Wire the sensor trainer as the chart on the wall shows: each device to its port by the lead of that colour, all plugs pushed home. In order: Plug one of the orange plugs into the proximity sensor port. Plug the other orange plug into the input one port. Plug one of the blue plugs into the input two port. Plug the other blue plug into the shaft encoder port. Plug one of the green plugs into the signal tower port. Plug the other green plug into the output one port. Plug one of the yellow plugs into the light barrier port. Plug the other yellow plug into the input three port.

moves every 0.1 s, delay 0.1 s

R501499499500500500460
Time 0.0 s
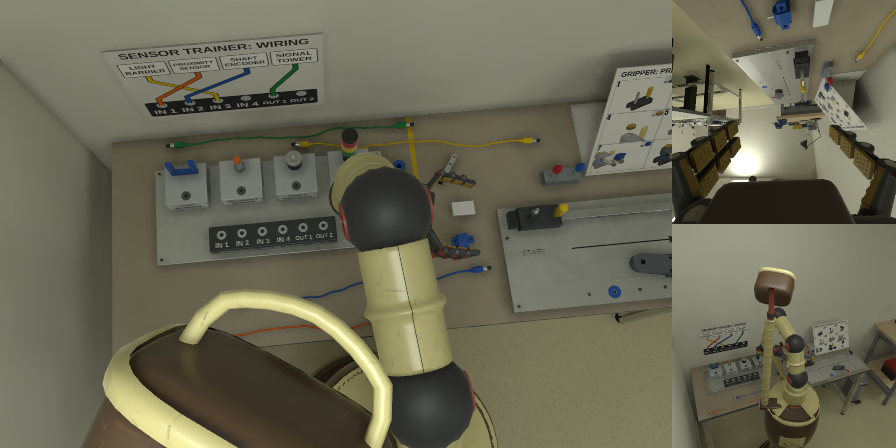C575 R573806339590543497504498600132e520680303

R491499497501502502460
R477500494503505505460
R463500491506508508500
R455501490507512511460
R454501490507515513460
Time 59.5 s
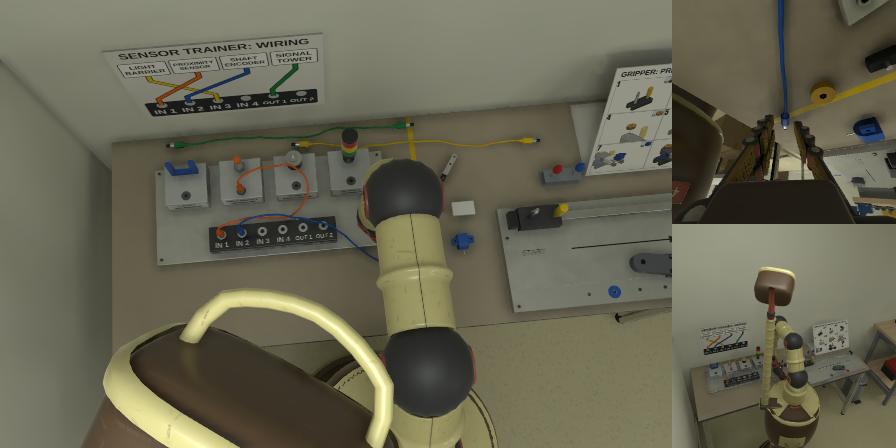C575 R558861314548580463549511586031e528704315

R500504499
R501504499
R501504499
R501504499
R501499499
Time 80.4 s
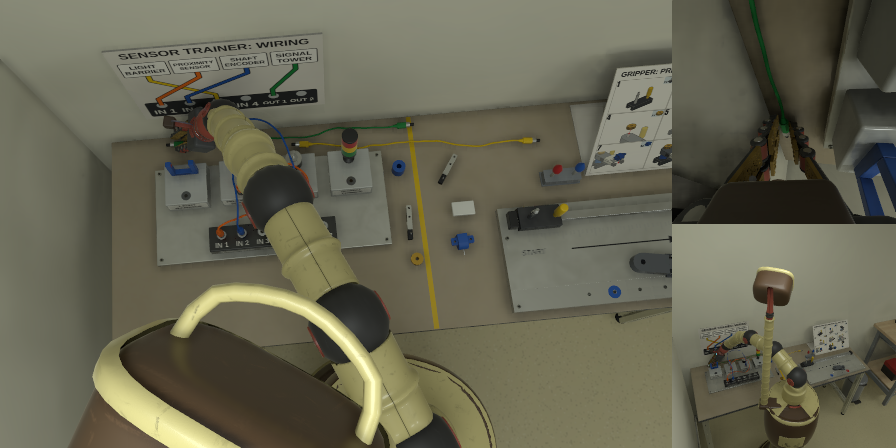C575 R407862403447584515499517402015e484734324

hold
hold
hold
hold
hold
R501491496
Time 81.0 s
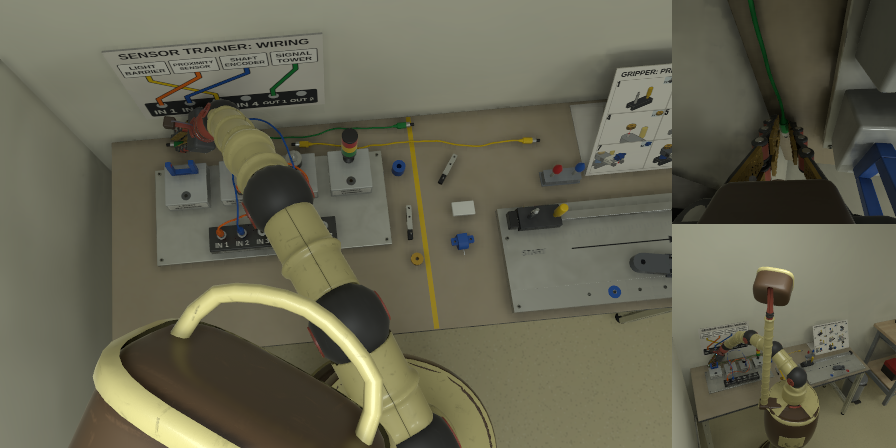C575 R407862402447584515499517402014e484734324

R500478494
R499459494501500501500
R498445492501499500500
R497439491502497499500
R496438491505494498500
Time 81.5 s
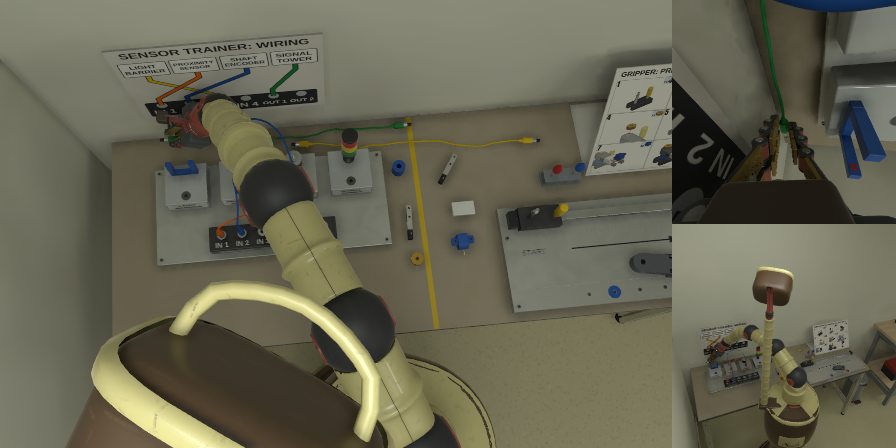C575 R407847400447583516499519402014e484722321

R495438492507491497500
R495437493509489497500
R494436494510489497500
R493437494511488497500
R492437494512488497500
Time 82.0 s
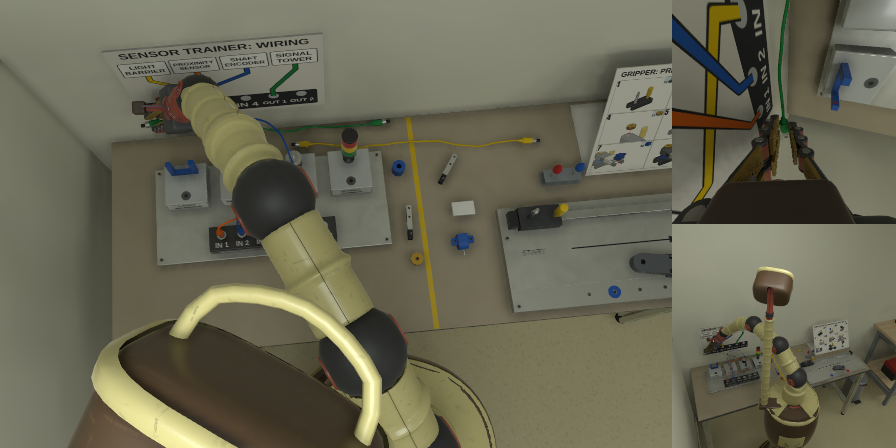C575 R404816396448583521516533407014e486698312

R492436495512488496500
R492436495513488496500
R491437496514487496500
R491437496515487496500
R491438496515487496500
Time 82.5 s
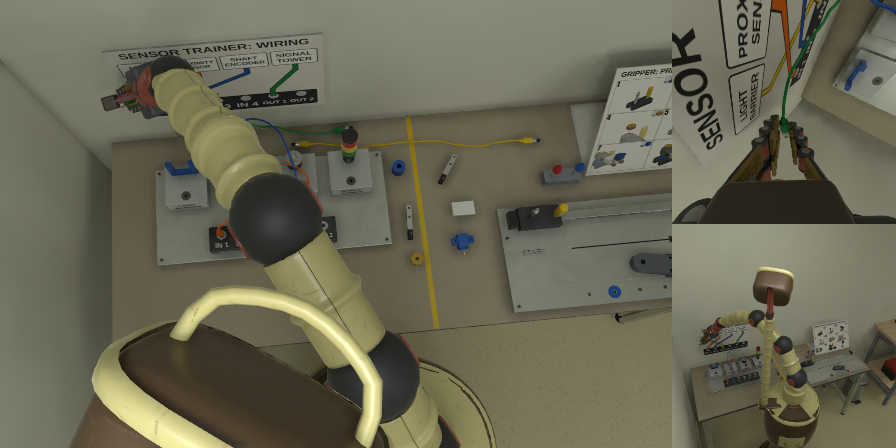C575 R400785394448580529537552423014e489679300

R491438495516487496500
R490439495516487496500
R491439495516488495500
R491440496517489495500
R491441496517489495500
